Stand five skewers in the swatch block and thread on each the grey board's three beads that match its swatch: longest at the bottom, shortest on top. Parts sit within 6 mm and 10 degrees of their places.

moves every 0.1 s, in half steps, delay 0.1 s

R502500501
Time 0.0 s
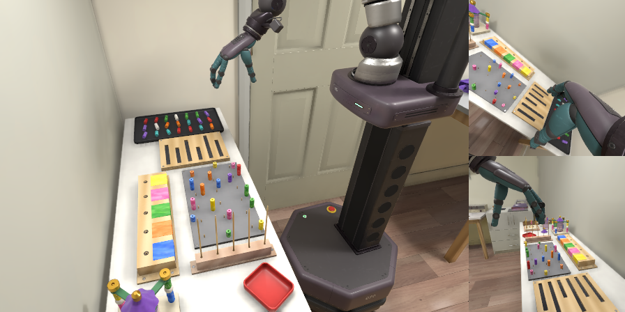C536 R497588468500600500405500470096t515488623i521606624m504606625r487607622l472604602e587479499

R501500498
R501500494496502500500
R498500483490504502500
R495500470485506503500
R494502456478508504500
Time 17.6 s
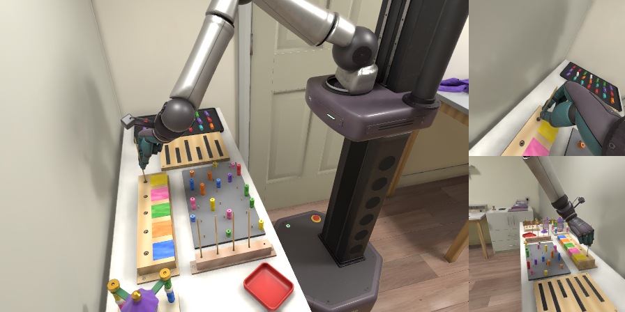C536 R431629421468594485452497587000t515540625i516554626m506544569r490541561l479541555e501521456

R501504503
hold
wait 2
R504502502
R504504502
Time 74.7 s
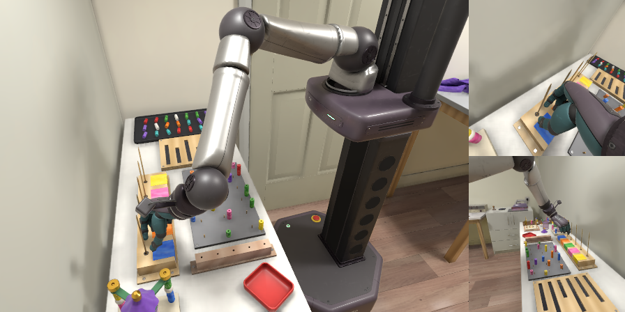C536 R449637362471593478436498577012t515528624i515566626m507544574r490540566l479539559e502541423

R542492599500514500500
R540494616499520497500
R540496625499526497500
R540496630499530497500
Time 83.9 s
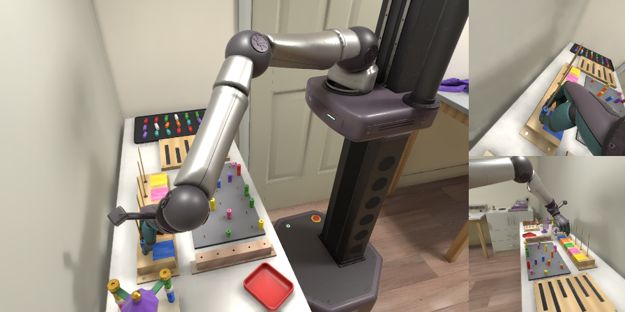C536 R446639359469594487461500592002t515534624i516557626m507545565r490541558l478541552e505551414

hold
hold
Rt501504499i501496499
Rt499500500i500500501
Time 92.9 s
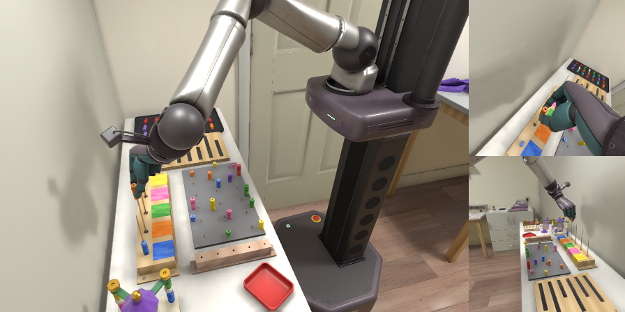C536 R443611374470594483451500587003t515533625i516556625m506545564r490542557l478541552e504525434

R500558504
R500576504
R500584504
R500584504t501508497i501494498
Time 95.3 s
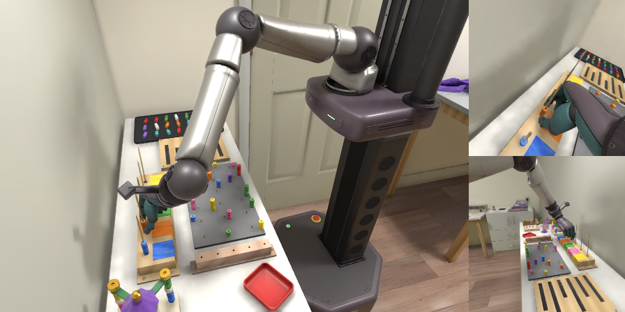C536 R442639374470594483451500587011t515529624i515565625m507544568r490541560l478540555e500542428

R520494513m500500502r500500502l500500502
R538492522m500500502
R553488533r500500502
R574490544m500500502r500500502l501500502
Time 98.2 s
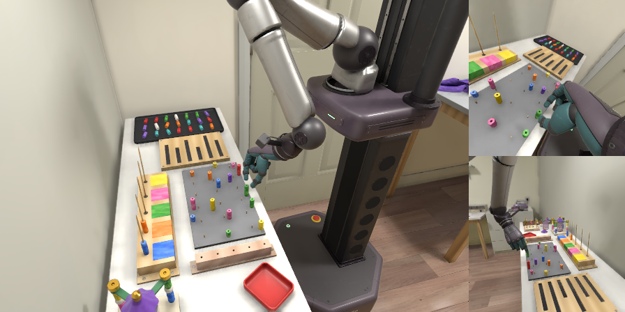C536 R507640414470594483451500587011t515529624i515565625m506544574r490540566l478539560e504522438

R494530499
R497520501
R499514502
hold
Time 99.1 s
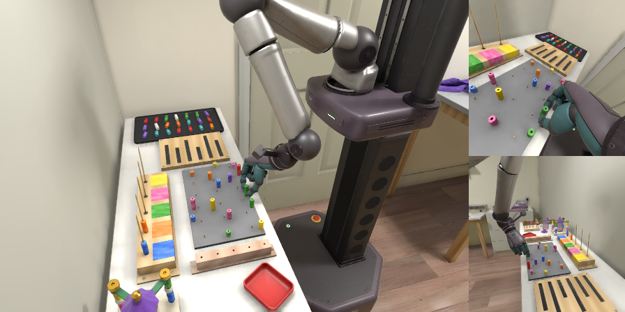C536 R505646413470594483451500587010t515530624i515564625m506544574r490540566l478539560e502528435

R500500500t500503500i500495500
Ri501495500
Rt500503501i501494500
R501498503t501502500i501496499
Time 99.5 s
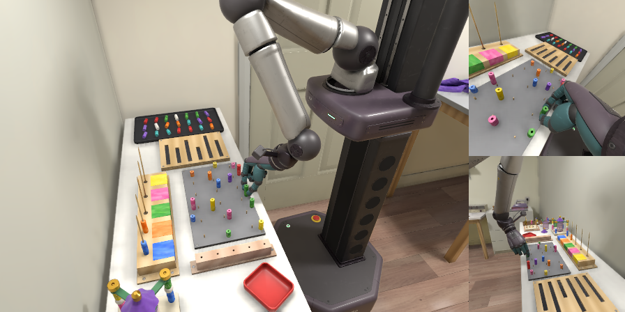C536 R505646413470594483451500587003t515533624i516558626m506544574r490540566l478539560e502528435

Rt501507498i501493497m501500497r500500498l501501498
Rt501507497i501494497r500500497
R501492503t501510497i501492497m500500497r500500497l501500497
R501482503i501492498m500500497r500500497l500500498
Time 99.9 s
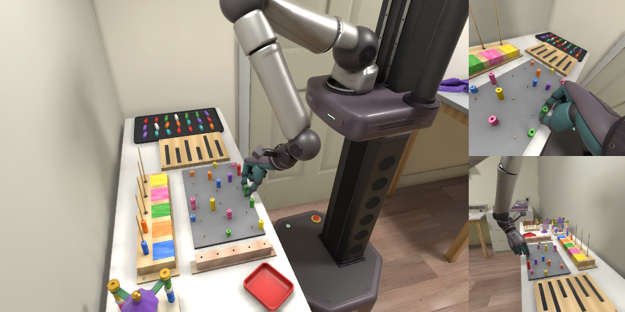C536 R505646413470594483451500587002t515533624i516557625m507544572r490540564l479540558e502528435

R501464503t500508498m500500497r500500497l500500498
R499450502i501491497m500500497r500500497l500500498e514458525
R490432497e521442536
R472420492t501508498m500500497r500501498l500501498e529432547
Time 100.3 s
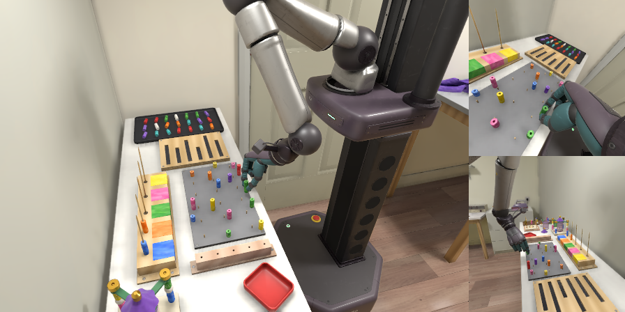C536 R505641413470594483451500587002t515534624i516557626m506544568r490540560l479540555e503523438

R444420482e530434550
R417430472e525448547
R396440465i501492498m500500498r499501499l500501499e518466539
R389446462e512480529
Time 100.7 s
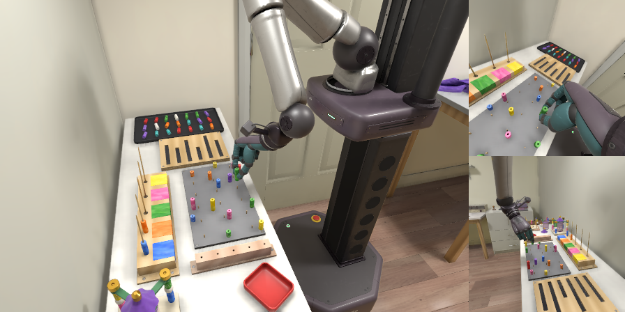C536 R496627410470594483451500587002t515534624i516556625m506544566r490541559l478541553e508512446

R387448461e505490521
R388448463
R388448463
R388450463
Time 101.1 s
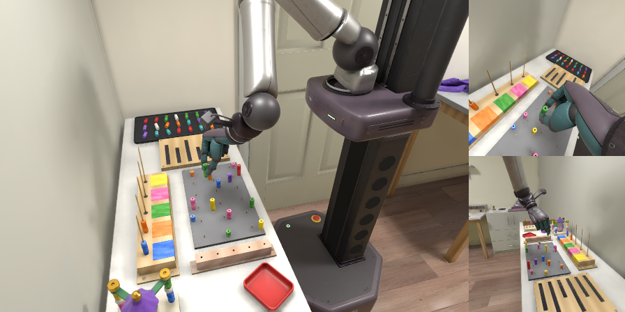C536 R476618402471594484452500587002t515534624i516556626m507544564r490542558l478541553e510509451

R388450463
R392452465
R403456469
R419462473
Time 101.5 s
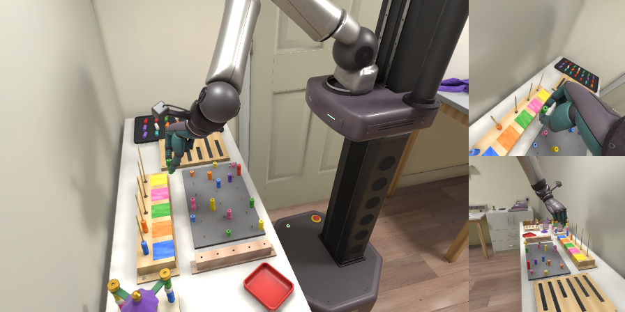C536 R456609396471594484452500587002t515534624i516556626m507544564r490542558l478541553e508511450

R441472480
R459480487
R477492497
R490504502
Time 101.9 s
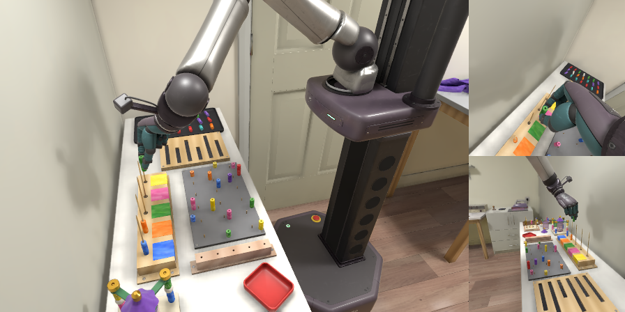C536 R443604391471594484451500587002t515534624i516556626m507544564r490542558l478541553e506514447

R497508505
R500508504
hold
hold
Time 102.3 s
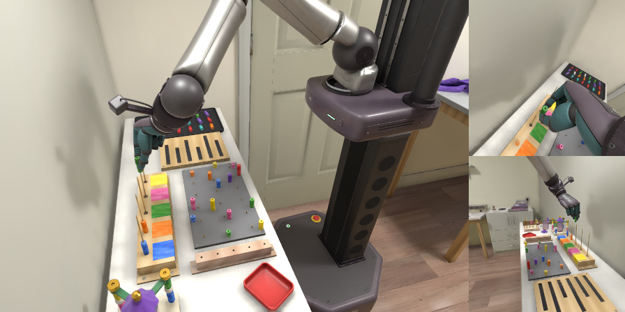C536 R442605391470594483451500587002t515534624i516556626m507544564r490542558l478541553e506515447

hold
R496502495
R488504489
R488508489
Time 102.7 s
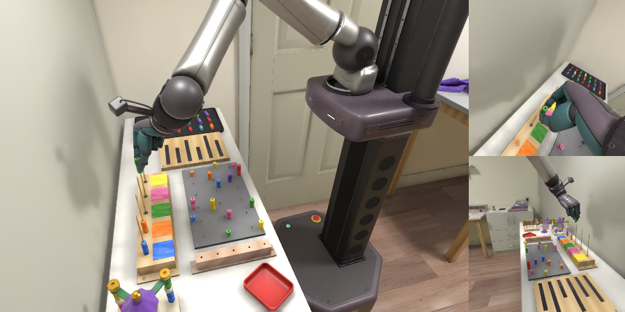C536 R441606391470594483451500587002t515534624i516556626m507544564r490542558l478541553e506516447

R492508494
R497508501
R501508503
R501512503
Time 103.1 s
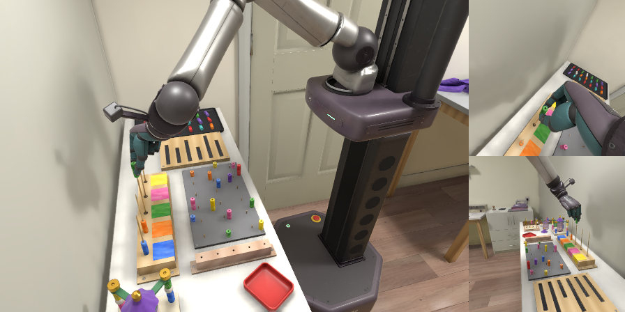C536 R439607389470594483451500587002t515534624i516556626m507544564r490542558l478541553e505518445

R501518503
R501526503
R501534503
R501546503
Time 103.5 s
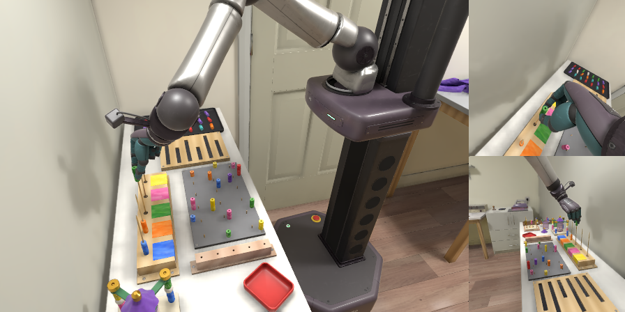C536 R439611389470594483451500587002t515534624i516556626m507544564r490542558l478541553e504519444

R501558503
R500574504e479548489
R500584504e477556488
R500584504
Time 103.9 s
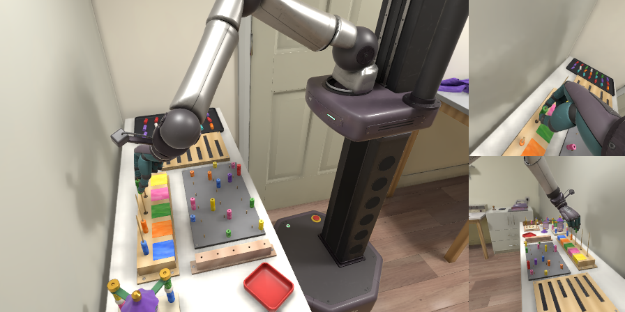C536 R439623390470594483451500587002t515534624i516556626m507544564r490542558l478541553e501525443

R500576504
R500560504
R501548503
R501530503
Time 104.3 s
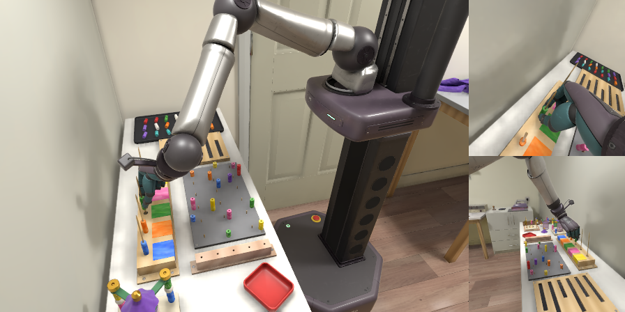C536 R439637390470594483451500587002t515534624i516556626m507544564r490542558l478541553e498535440

R501518503
R501508503
hold
hold
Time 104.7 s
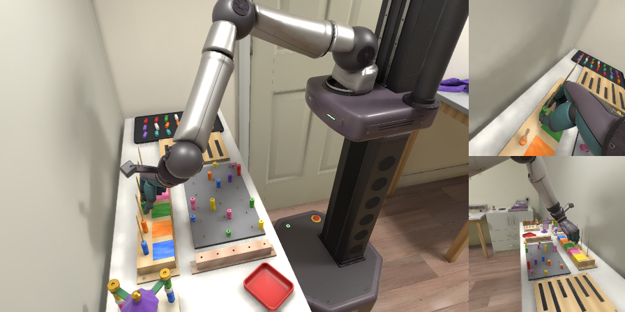C536 R439639390470594483451500587002t515534624i516556626m507544564r490542558l478541553e497537439

Rt501506498i501494498r500501499
Rt500502499i500498499r500501500
Rt500499500i500501500r500499500
Rt500497500i500503500r500499500
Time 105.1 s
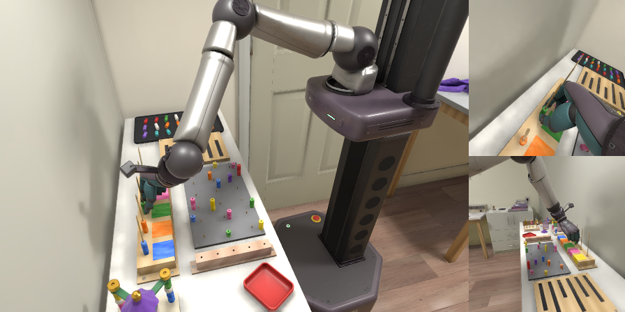C536 R439639390470594483451500587003t515533624i516557626m507544564r490542558l478541553e497537439

Rt500495500i499505500
Rt500492500i499510499m500501503r500500502l500500502
Rt500497500i499507499m500500504l501498505
Rt500501500r500499506
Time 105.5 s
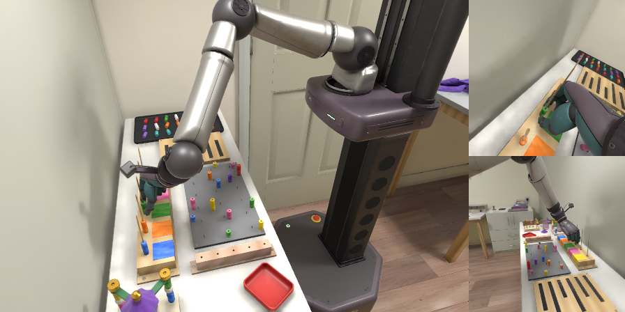C536 R439640390470594483451500587013t515526624i515564625m507545566r490541559l478541554e497537439

R503498504t500502500m500497505l500500503
R508496506i500499500m500498505r500500504l500500502
R517494511r500500502
R532492517r500500502
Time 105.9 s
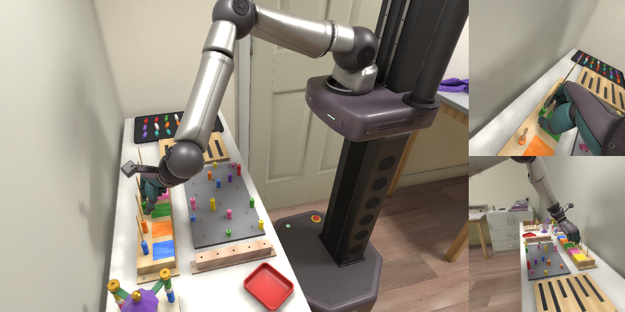C536 R439639390470594483451500587011t515528624i515566625m507542572r490540564l478540558e497537439

R549490524m500501502l500499501
R567488527
R583486531
R595488530l501500500
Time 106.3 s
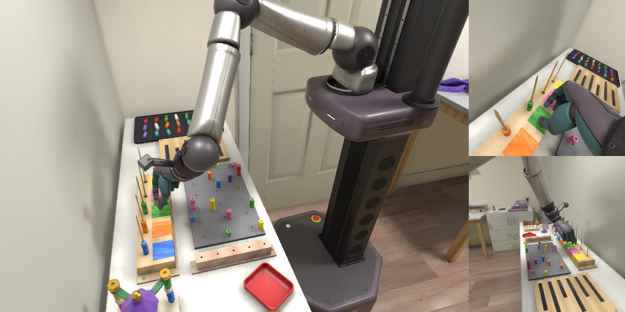C536 R448638394470594483451500587011t515528624i515565625m507543574r490540566l478539559e498532442

R599488530
R591490525
R575492521
R555494516e504488505
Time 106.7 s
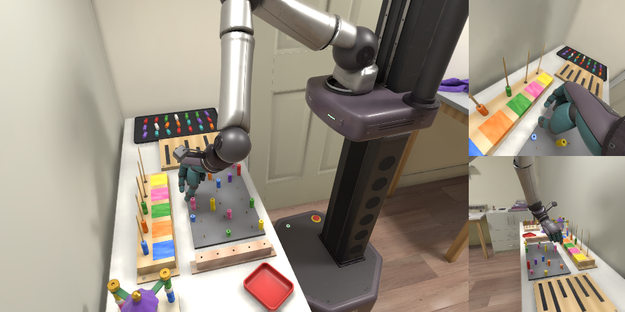C536 R465636399470594483451500587012t515528624i515565625m507543574r490540566l479539559e501525444

R537498511
R520502509
R510508507
R501510507
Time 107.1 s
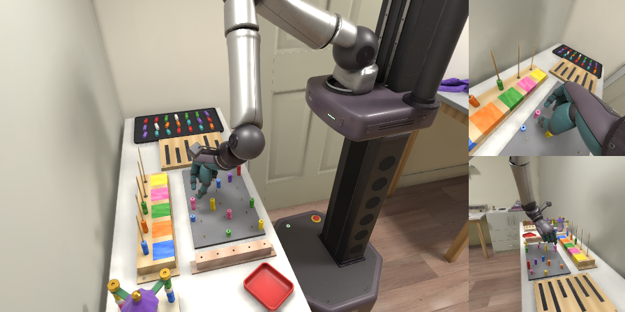C536 R471636401470594483451500587012t515528624i515565625m507543574r490540566l479539559e502523444

R499508506
R500504504
hold
hold
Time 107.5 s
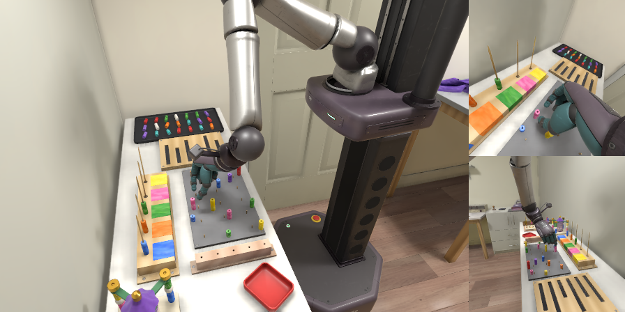C536 R471637401470594483451500587012t515528624i515565625m507543574r490540566l479539559e501524444

hold
R496506498
R493514496
R489524494
R488530496
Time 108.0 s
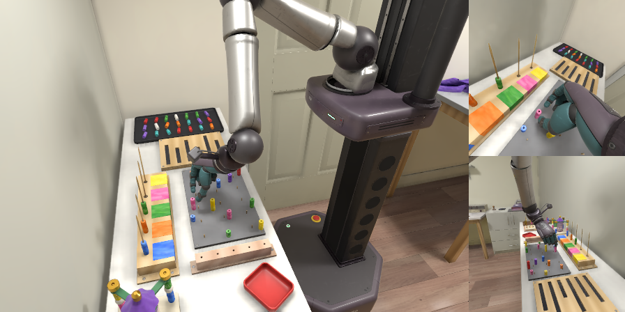C536 R470639401470594483451500587012t515528624i515565625m507543574r490540566l479539559e501525444

R490532497
R494528499
R498522499
R499514502
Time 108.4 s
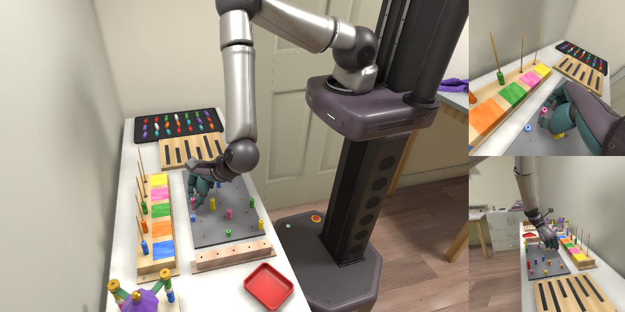C536 R469645400470594483451500587012t515528624i515565625m507543574r490540566l479539559e499529442

hold
hold
hold
Rt500505500i500497500
hold
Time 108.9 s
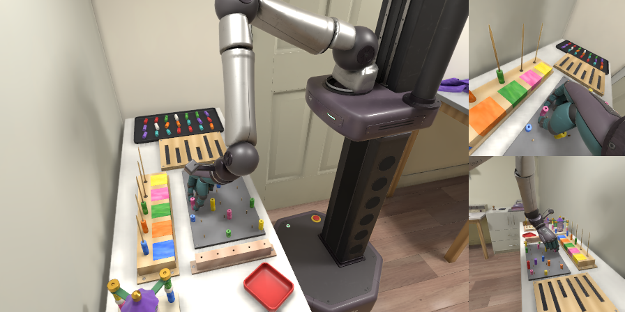C536 R468646400470594483451500587011t515528624i515565625m507543574r490540566l479539559e499531441

Rt500505500i500496500
R500498500t500504500i500496500
Rt500504500i500496500
Rt500504500i500496500
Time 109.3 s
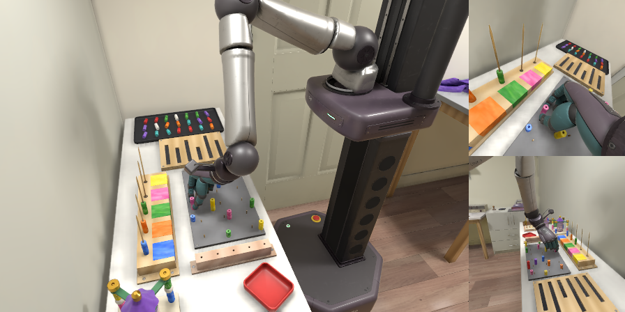C536 R468646400470594483451500587003t515534624i515561625m507543574r490540566l479539559e499531441

Rt500501500i500499500
Rt501505498i501495498m500500499r500500499l500500499
R501498503t501506498m500500497r500500497l500500497
R501492503t501507498i501494498
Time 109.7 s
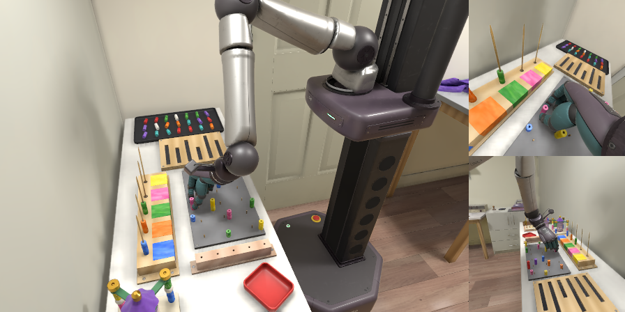C536 R468646399470594483451500587001t515535624i516559625m507543573r490540565l479539559e499531441

R501482503t500507498m500500497r500500497l501500497
R501468503m500500497r500500497
R501454503i501493498m500500497l501501498
R495434504m500500497r500501497l500501498
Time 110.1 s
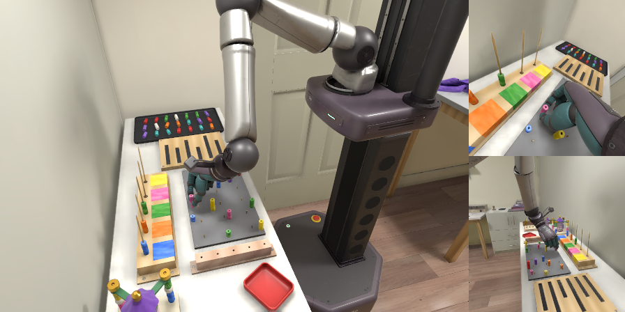C536 R468643400470594483451500587000t515536624i516559625m507543569r490540561l479539555e499529442

R486420506t501507498m500500497
R466412509m500500497r500501498l500501498
R448412513e520454544
R430416517
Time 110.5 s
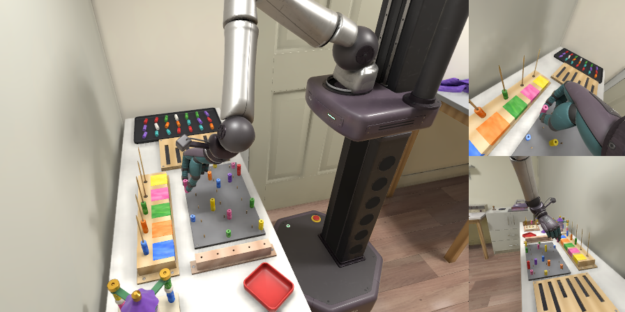C536 R464629400470594483451500587000t515536624i516559625m507544566r490541559l479541553e503520446

R421420521m500501499r500501499
R418422522
R419424520
R429432519
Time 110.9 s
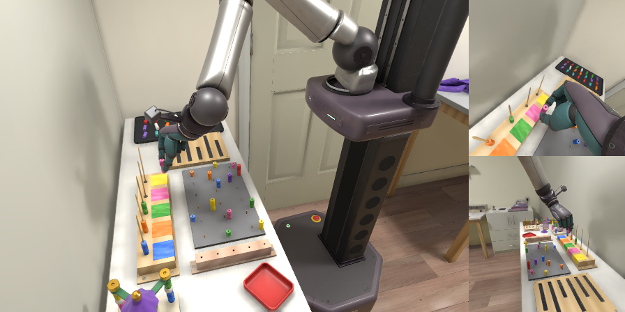C536 R450615404470594483451500587001t515536624i516559625m507544564r490542558l479541552e506514454

R440442516
R455456512
R468470508
R483488507
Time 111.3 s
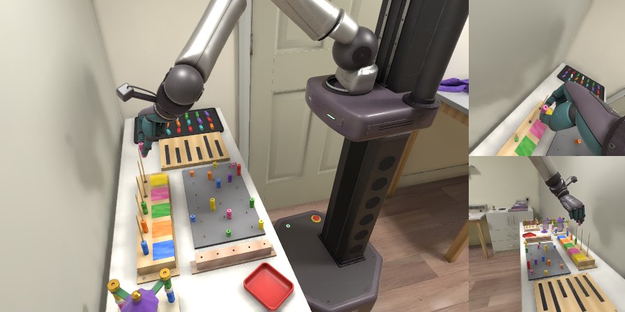C536 R439605406470594483451500587001t515536624i516559625m507545564r490542558l479541552e507511457

R492502507
R499508506
R502508505
hold
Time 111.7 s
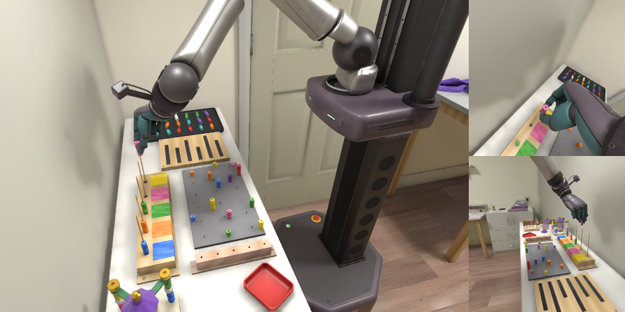C536 R438605407470594483451500587001t515536624i516559625m507545564r490542558l479541552e507511457

R503502504
R501500503
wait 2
R496502495
R490504488
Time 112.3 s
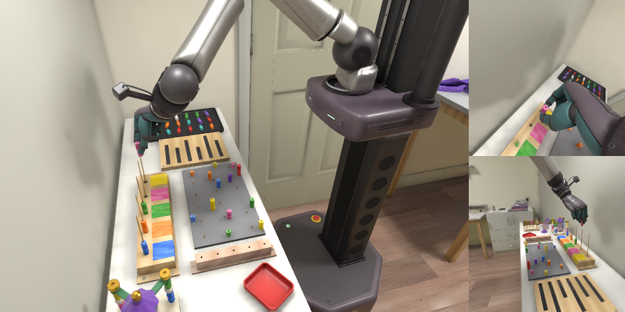C536 R438606407470594483451500587001t515536624i516559625m507545564r490542558l479541552e507512458

R490508488
R495508493
R498508499
R502510501
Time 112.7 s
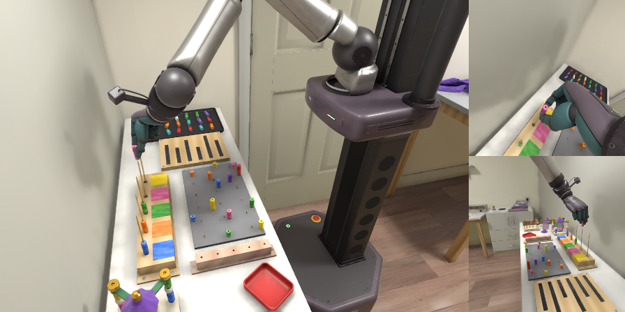C536 R436607405470594483451500587001t515536624i516559625m507545564r490542558l479541552e506514456

R501512503
R502516501
R501524503
R501532503
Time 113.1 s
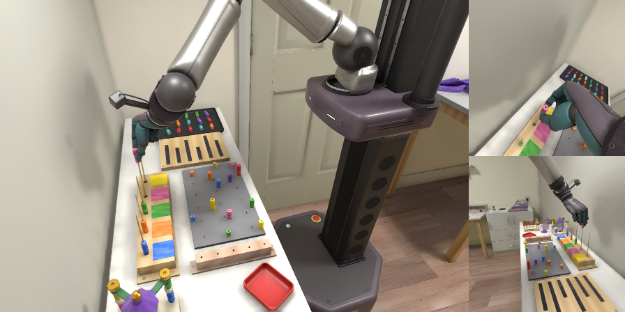C536 R436609405470594483451500587001t515536624i516559625m507545564r490542558l479541552e505515455

R501546503
R499558502
R499574502
R499586502
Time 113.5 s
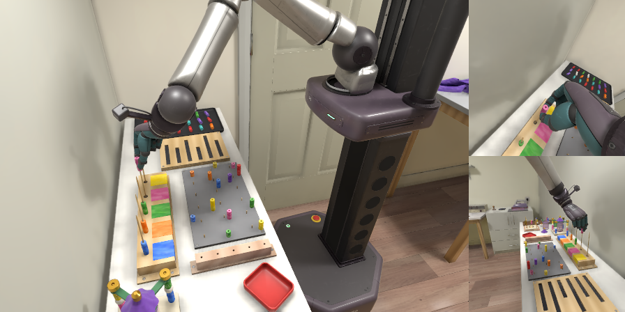C536 R436617405470594483451500587001t515536624i516559625m507545564r490542558l479541552e502519454

R499584502
R500576504t502507498
R501560503
R501546503e486538493
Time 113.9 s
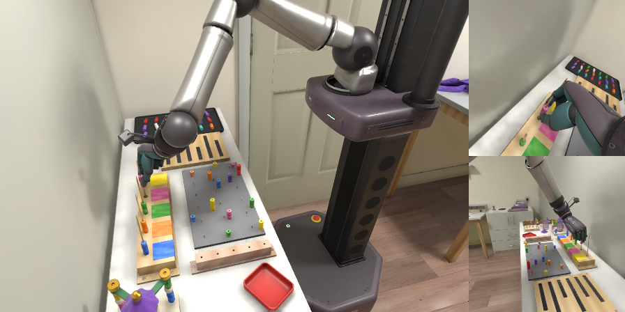C536 R435632405470594483451500587001t515536624i516559625m507545564r490542558l479541552e498528451

R501530503e490528497
R501520503
hold
hold
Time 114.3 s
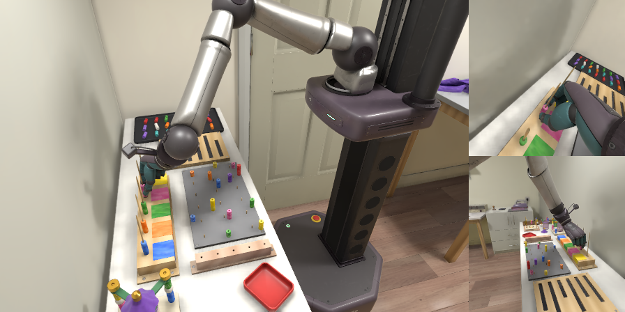C536 R435639405470594483451500587001t516536624i516559625m507545564r490542558l479541552e497533450

hold
Rt501506499i501495499
Rt500502500i500498500
Rt500499500i500501500
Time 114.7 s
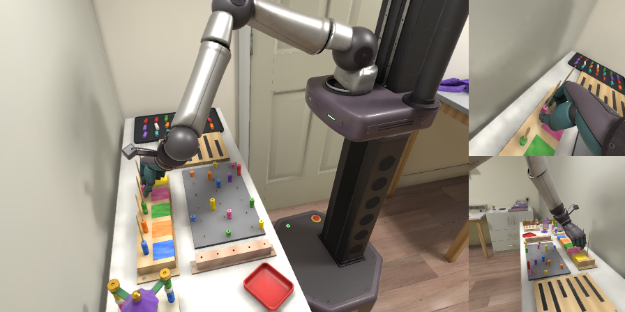C536 R435640405470594483451500587001t516536625i516559625m507545564r490542558l479541552e497534450

Rt500497500i500503500
Rt500495499i500505499
hold
Rt500496500i499502500m500499503r500500502l500499502
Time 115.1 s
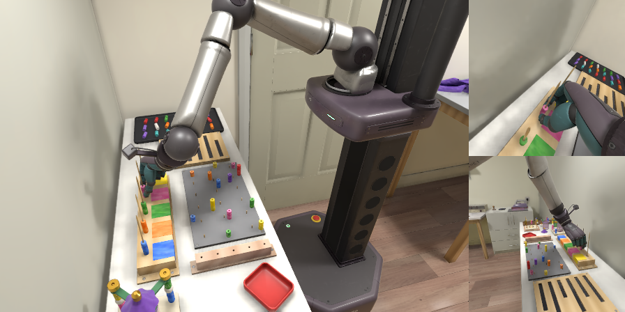C536 R435640405470594483451500587007t516532624i516563625m507545564r490542558l479541552e497534450

Ri499501501m500498504l500499504
R503498504m500498505r500499506l500499503
R510496507t499499500m499498504
R519494510m499500502r500499505l500500502
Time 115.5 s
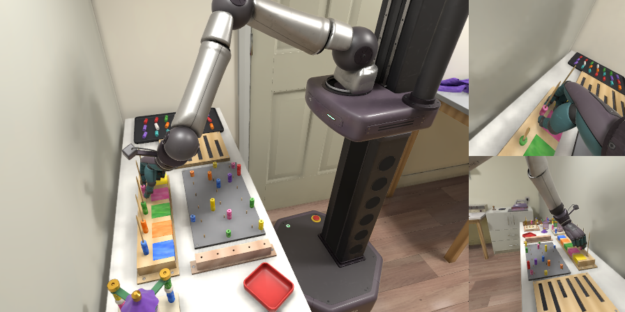C536 R435640405470594483451500587010t516529624i515565626m507542569r490541562l478540556e496534450

R537492515m500500502r500500502
R556490514r500500502
R581488505m500500502l500500502
R601488493
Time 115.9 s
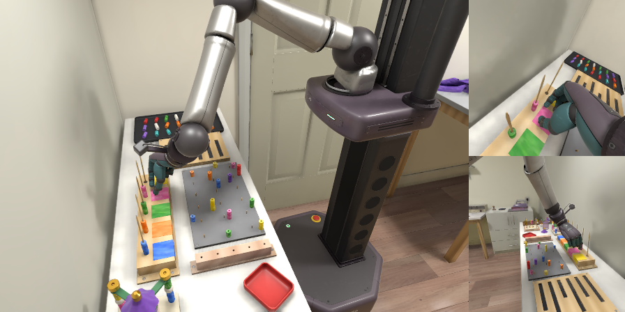C536 R442638407470594483451500587010t515529624i515565626m507542571r490541566l478540558e498530451

R616490482m500501501
R622492479m500501501l501499501
R623492477e512482473
R620492475m500501501e510490469
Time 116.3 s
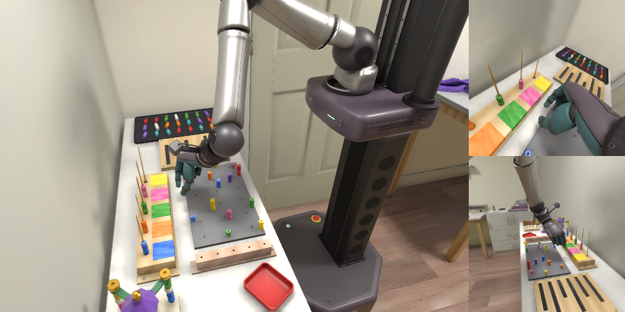C536 R463637404470594483451500587010t515529624i515565626m507542573r490541566l479539559e501524448

R606494479m500501501
R588494483
R563494488
R542496493
